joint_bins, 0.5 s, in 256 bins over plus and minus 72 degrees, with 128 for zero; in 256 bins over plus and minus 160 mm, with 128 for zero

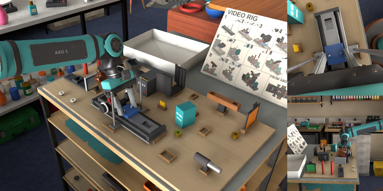R joints 14 -8 112 -22 78 -82, 528 -205 59, -11 -36 -93, -96 30 0, 53. Base. Camera -151 -637 665, 73 39 -57, 47 -88 -1

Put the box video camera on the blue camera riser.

128 128 128 128 128 128 158 128 128 128
